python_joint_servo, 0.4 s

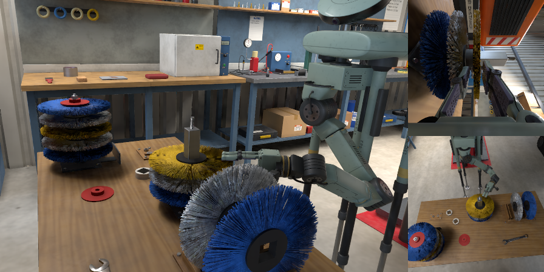R joints -114 47 79 123 76 40 -48, 694 213 143, 91 -41 0, 0 -1 100, 28. Torso joints 571. Base. Camera 1053 1009 502, -32 -90 -31, -95 32 4
arm.servo_j([-1.989, 0.813, 1.385, 2.140, 1.329, 0.705, -0.842])
arm.gripper.move(0.028)
torso.move(0.571)
base.move(0.000, 0.000, 0.000)

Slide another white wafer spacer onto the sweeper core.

arm.servo_j([-2.091, 0.739, 1.315, 2.176, 1.290, 0.862, -0.831])
